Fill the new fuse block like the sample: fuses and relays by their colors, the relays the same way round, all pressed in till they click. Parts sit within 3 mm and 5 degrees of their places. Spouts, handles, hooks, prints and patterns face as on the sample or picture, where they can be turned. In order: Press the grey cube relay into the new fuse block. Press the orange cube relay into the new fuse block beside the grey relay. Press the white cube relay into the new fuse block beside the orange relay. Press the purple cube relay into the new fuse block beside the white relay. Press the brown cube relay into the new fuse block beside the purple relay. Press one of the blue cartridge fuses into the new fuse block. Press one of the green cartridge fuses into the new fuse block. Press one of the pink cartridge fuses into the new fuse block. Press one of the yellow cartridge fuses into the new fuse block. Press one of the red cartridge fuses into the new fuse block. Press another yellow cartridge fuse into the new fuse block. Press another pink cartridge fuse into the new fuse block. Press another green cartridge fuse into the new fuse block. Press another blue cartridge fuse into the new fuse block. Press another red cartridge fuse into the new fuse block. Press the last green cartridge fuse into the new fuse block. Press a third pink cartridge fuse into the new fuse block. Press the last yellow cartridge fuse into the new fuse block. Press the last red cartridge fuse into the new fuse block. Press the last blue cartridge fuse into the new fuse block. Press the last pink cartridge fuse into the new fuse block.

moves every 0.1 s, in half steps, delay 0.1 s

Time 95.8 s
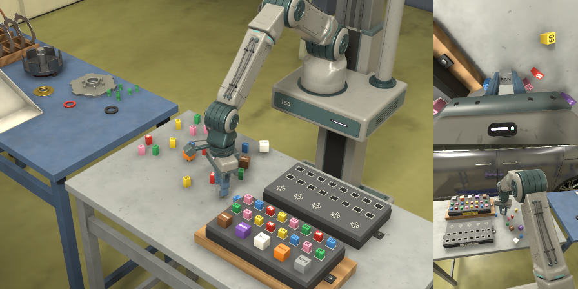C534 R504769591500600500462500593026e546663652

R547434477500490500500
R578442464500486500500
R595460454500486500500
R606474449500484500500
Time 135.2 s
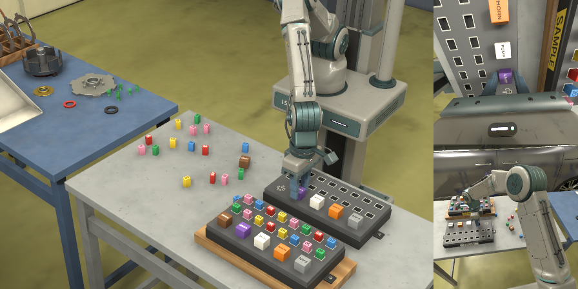C534 R554764578500600500434500425036e553658652

R497460505
R480452530500494500500
R459462557500488500507
R442480581500482500500
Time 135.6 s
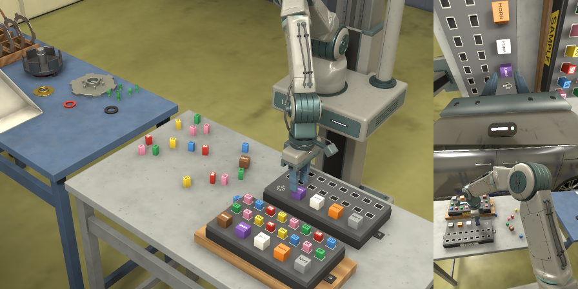C534 R551756582500600500436500423037e552652660

R433498594500478500500
R429508599502476501500
R428508598502476501500
R429508597500476500500
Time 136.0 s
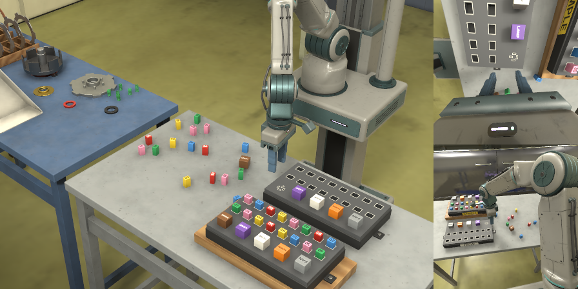C534 R536756602499600500449499414043e547645674

R431512596500478500500
R441520583501482498500
R454526563501486498500
R472532537500492500500
